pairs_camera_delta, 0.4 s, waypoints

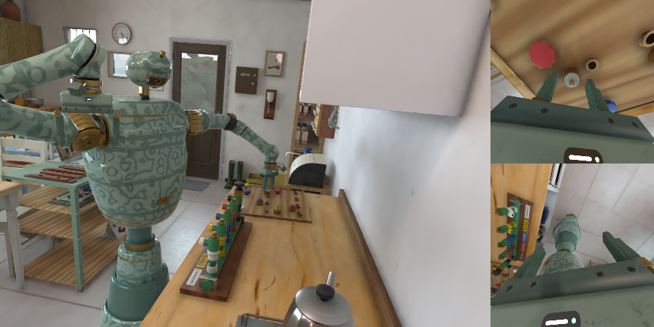R -395 -57 770, -8 96 26, -90 4 -43, 110. L 129 140 1727, -8 96 26, -71 13 -69, 52. Base. Camera 619, 8 -96 -26

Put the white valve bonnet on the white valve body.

R: position x=+0 y=+0 z=+0 | L: position x=-2 y=+19 z=+6 rotation rx=+0.0 ry=+0.1 rz=-0.1 | base forward=+0 left=+0 turn_left=+0.0
